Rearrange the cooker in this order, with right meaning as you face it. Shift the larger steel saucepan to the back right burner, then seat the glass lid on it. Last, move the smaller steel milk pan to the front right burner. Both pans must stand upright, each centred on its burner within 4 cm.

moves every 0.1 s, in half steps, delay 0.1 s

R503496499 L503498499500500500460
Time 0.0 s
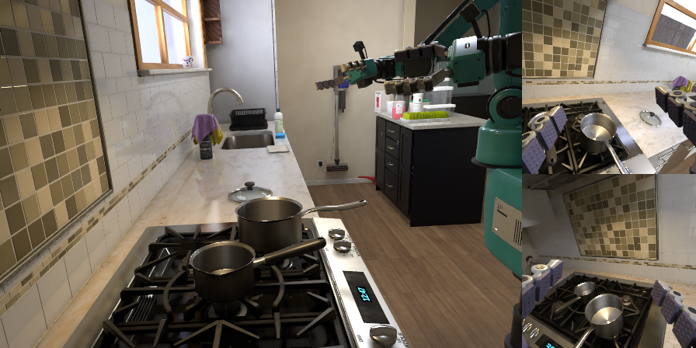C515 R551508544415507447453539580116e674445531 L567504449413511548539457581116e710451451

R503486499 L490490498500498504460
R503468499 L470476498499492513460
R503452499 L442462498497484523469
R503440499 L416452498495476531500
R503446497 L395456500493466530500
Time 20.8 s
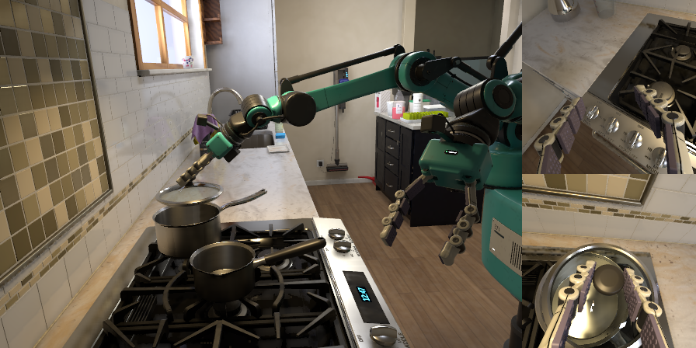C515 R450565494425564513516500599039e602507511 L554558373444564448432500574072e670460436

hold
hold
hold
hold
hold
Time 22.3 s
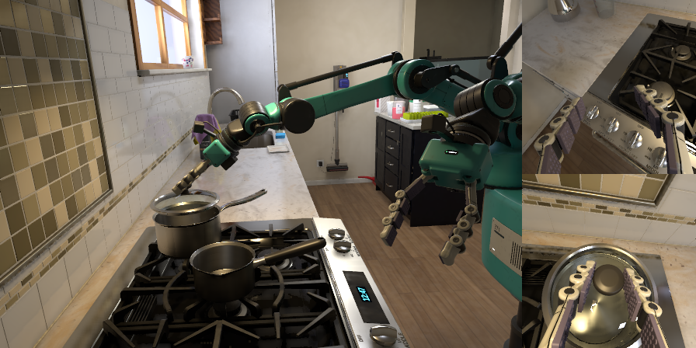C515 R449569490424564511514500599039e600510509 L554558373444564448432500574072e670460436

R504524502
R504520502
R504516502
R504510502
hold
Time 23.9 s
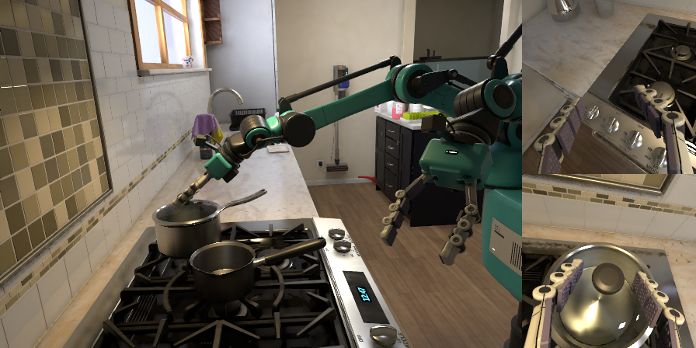C515 R449576490424564510514500599072e599513509 L554558373444564448432500574072e670460436

R563444475501498498500
R587444455501496498500
R604466432501494498500
R609492417499494497500
R608512408499492497500
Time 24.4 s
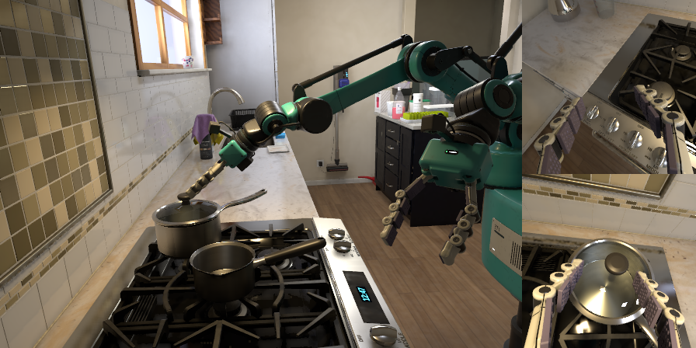C515 R461568484424564509512500599072e608498507 L554558373444564448432500574072e670460436

R608520403500492496500
R609524402500492496500
R609524402500492496500
R609524402500492496500
R608526403500492496500
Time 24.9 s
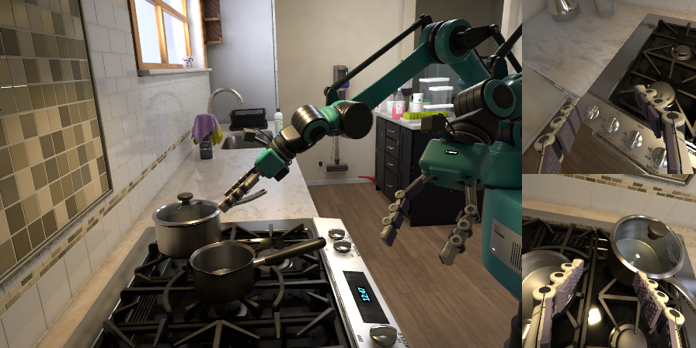C515 R482572464425566505507500600072e618488501 L554558373444564448432500574072e670460436

R609526402500490496500
R605526404500490496500
R601522409500492496500
R589518421499494497500
R563512447499496497500
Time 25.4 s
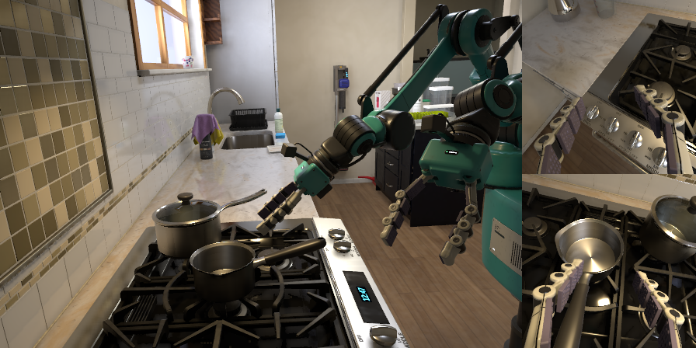C515 R503577445426567501500500600072e627485494 L554558373444564448432500574072e670460436

hold
hold
hold
hold
hold
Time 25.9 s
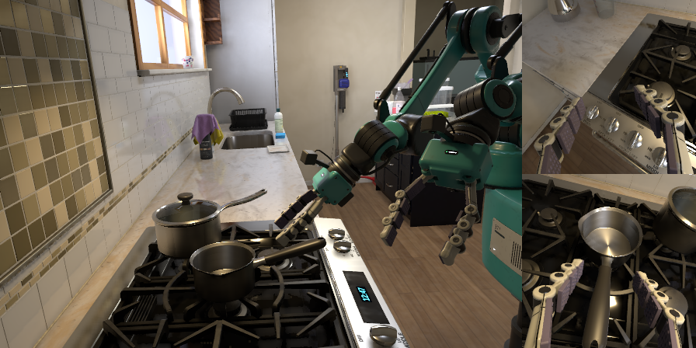C515 R511579438427568499499500600072e629484492 L554558373444564448432500574072e670460436

R489518500
R474540499
R459564499
R452576499
R459568499
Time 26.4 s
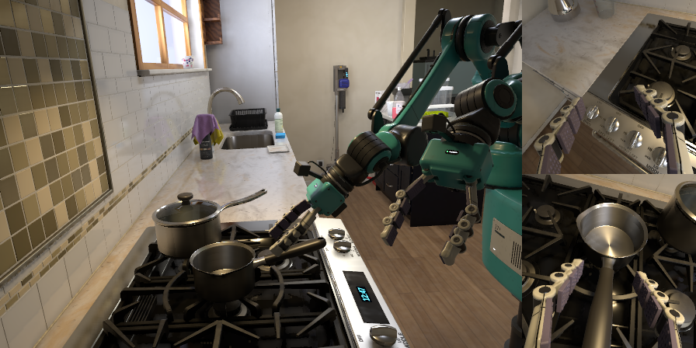C515 R506586437427568499499500600072e625488490 L554558373444564448432500574072e670460436

R467552501
R481528503
R493512501
R499502502
hold
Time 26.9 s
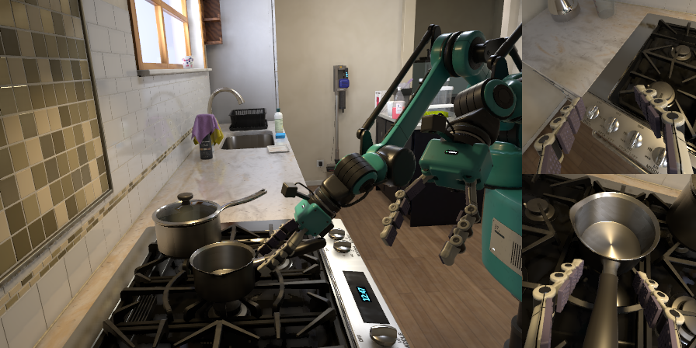C515 R501595437427568499499500600072e619497487 L554558373444564448432500574072e670460436

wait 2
R504496502500500500460
R504496502500500500460
R504496502500500500460
R501496503500500500460
R501496503500500500460
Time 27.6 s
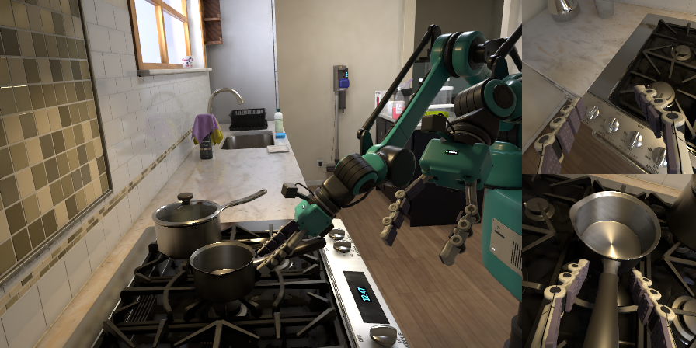C515 R501596437427568499499500600047e619497487 L554558373444564448432500574072e670460436

R501496503500500500473
hold
hold
R502490501499500502500
R502480501
R502464501499500506500
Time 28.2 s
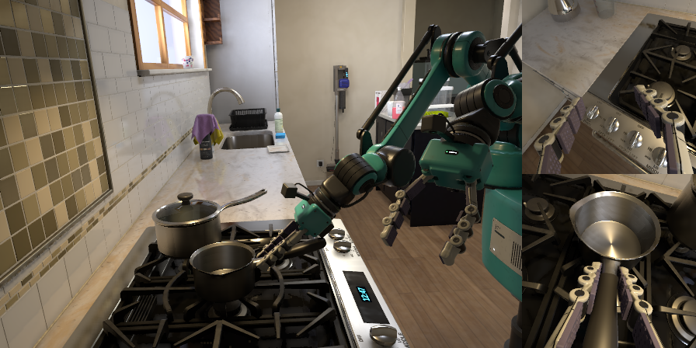C515 R501596437427568499499500600023e619497487 L554558373444564448432500574072e670460436

R504448502499500508500
R504438502500500511500
R503436503500500511500
R503448503
hold
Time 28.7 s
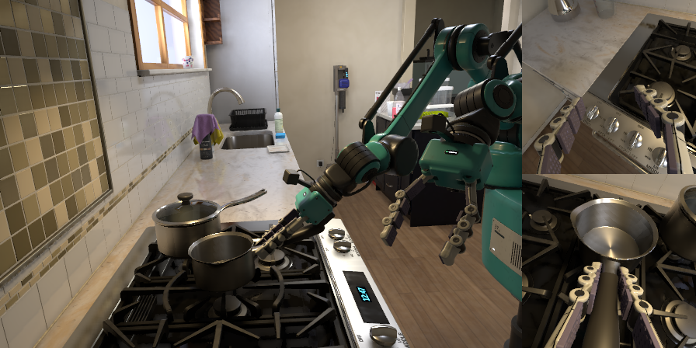C515 R501587437424565499499500600023e622493489 L554558373444564448432500574072e670460436

hold
hold
hold
R514492522500500504500
R529492543
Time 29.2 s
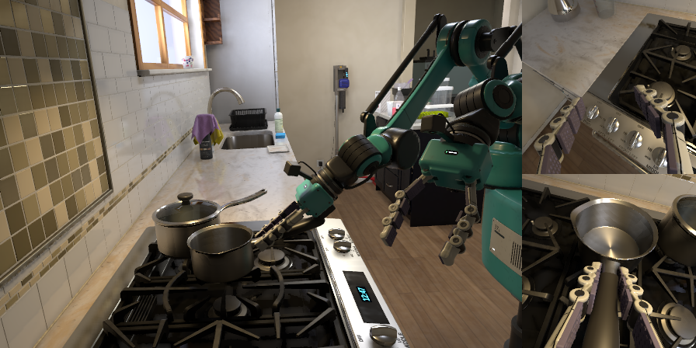C515 R501584437423564499499500600023e623491489 L554558373444564448432500574072e670460436

R547492573
R561494595
R568496609
R569496616
R566498619
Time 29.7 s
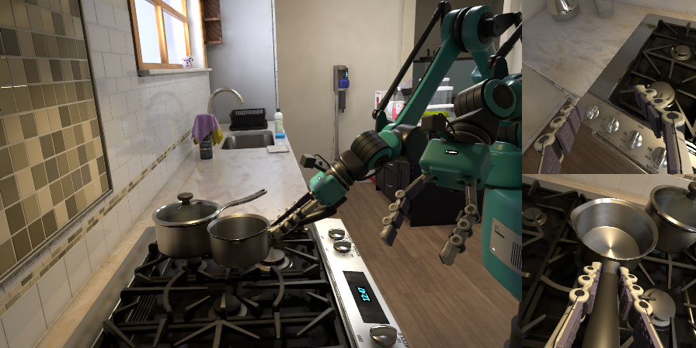C515 R511583452422563499498500600023e628483496 L554558373444564448433500574072e670460436

R562498623
R556500625501500503500
R551502627
R545512627
R538524617
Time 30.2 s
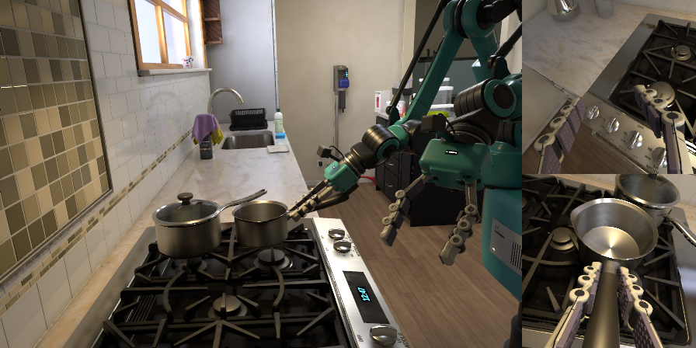C515 R522584477422563498498500600023e633475506 L554558373444564448433500574072e670460436

R529540589
R519548556
R509546528499502502500
R506536511
R505520504
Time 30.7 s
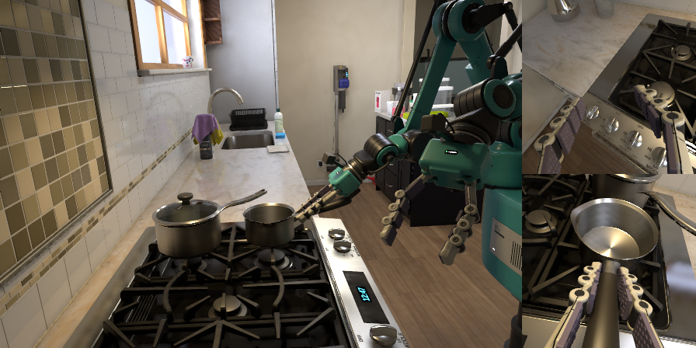C515 R526593491422562499498500600023e629476511 L554558373444564448432500574072e670460436

hold
hold
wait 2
R501498503501500498540
R501498503501500498540
R501498503501500498540
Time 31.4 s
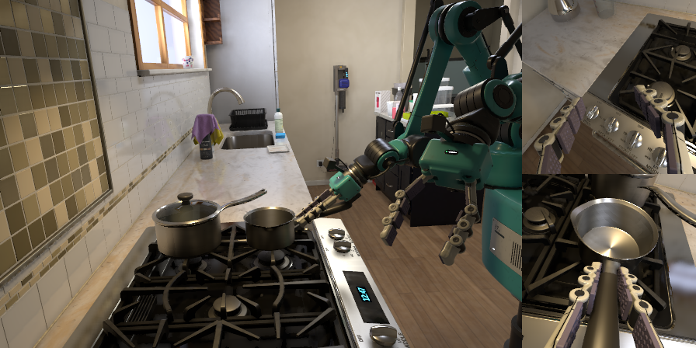C515 R526595491422562499498500600023e627478510 L554558373444564448432500574072e670460436

R502496501500500500540
R502496501500500500540
R504496502500500500521
hold
hold
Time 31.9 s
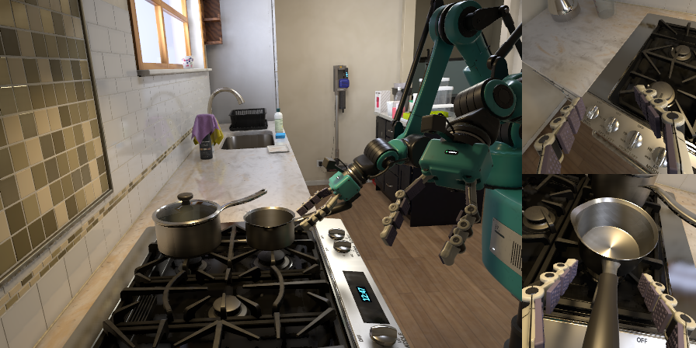C515 R526595491422563499498500600087e627478510 L554558373444564448432500574072e670460436

R504486502
R505466502
R514438502
R525412502
R539396502
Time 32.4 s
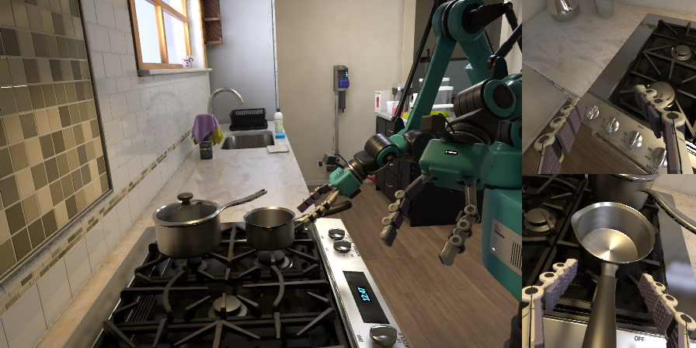C515 R527591491422563499498500600087e630475511 L554558373444564448432500574072e670460436

R553388504
R565388502
R573392504
R573400504
R568410504
